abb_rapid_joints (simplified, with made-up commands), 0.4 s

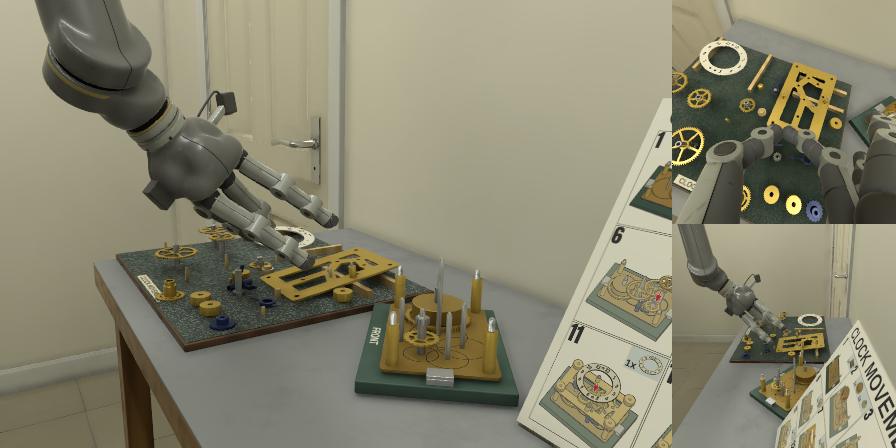R joints -60 40 -25 140 13 -44 122, 502 247 95, 64 23 -73, 38 -92 4, 0, tips 0 -13 176, 30 111 168, 0 7 178, -30 111 168. Torso joints 877. Base. Camera 267 -438 267, 45 86 -22, 89 -46 1
MoveAbsJ [-59.8,40.4,-25.3,140.5,13.4,-43.8,121.7], v10, fine, tool0;
g_MoveTo 0.0;
Set_thumb [0.0,-13.2,175.6];
Set_index [30.3,110.6,167.9];
Set_middle [0.0,7.0,177.8];
Set_ring [-30.3,110.6,167.9];
Set_torso [877.2];
Set_base [0.0,0.0,0.0];

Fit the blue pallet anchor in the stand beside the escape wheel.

MoveAbsJ [-59.2,40.1,-23.8,142.8,13.1,-50.5,124.5], v50, fine, tool0;
Set_thumb [0.0,-11.1,174.7];
Set_index [30.3,111.0,167.3];
Set_middle [0.0,3.8,176.7];
Set_ring [-30.3,110.9,167.3];
